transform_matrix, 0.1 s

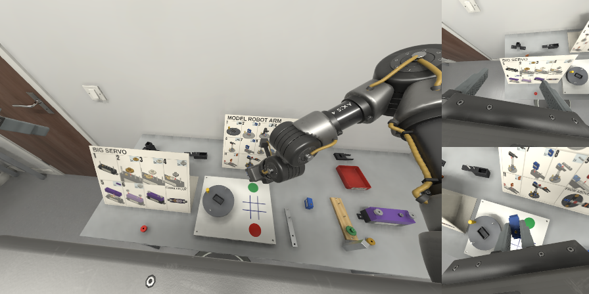R 439 -93 216, 43 23 -88, 48 -88 1, 19. L 334 470 522, 53 7 -84, -22 -95 -22, 110. Base. Head 5 50. Camera 127 7 727, 64 6 -77, 9 -100 0
right matrix: 0.767 0.481 0.426 0.439 0.423 -0.877 0.228 -0.093 0.483 0.006 -0.876 0.216; gripper: 0.019
left matrix: 0.817 -0.217 0.534 0.334 -0.299 -0.952 0.070 0.470 0.493 -0.217 -0.843 0.522; gripper: 0.110
base: 0.000 0.000 0.000
head: 0.089 0.873

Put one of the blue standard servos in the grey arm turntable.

right matrix: 0.695 0.612 0.377 0.418 0.539 -0.791 0.290 -0.056 0.476 0.002 -0.880 0.198; gripper: 0.000
left matrix: 0.817 -0.217 0.534 0.334 -0.299 -0.952 0.070 0.470 0.493 -0.217 -0.842 0.522
